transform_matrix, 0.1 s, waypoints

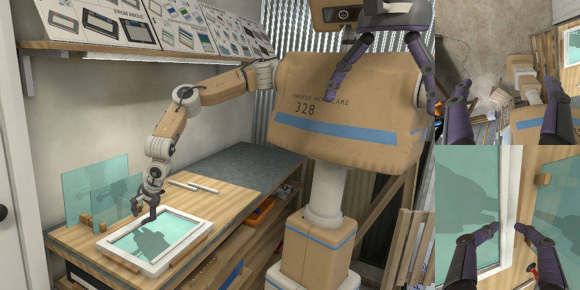R 426 -476 64, 10 -41 -91, 23 -87 43, 25, tips 0 -22 146, 0 20 146. L 394 210 564, 0 0 -100, 0 -100 0, 126, tips 0 75 146, 0 -74 147. Base. Camera 879 355 607, -68 -68 -28, -72 70 4
right matrix: 0.967 0.233 0.102 0.426 0.254 -0.875 -0.413 -0.476 -0.007 0.425 -0.905 0.064; gripper: 0.025; thumb: 0.000 -0.022 0.146; index: 0.000 0.020 0.146
left matrix: 1.000 0.000 -0.002 0.394 0.000 -1.000 0.001 0.210 -0.002 -0.001 -1.000 0.564; gripper: 0.126; thumb: 0.000 0.075 0.146; index: 0.000 -0.074 0.147
base: 0.000 0.000 0.000

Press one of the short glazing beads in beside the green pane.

right matrix: 0.967 0.237 0.091 0.425 0.253 -0.876 -0.412 -0.476 -0.018 0.421 -0.907 0.067; gripper: 0.024; thumb: 0.000 -0.021 0.147; index: 0.000 0.019 0.146
left matrix: 1.000 0.000 -0.001 0.394 0.000 -1.000 -0.001 0.210 -0.001 0.001 -1.000 0.563
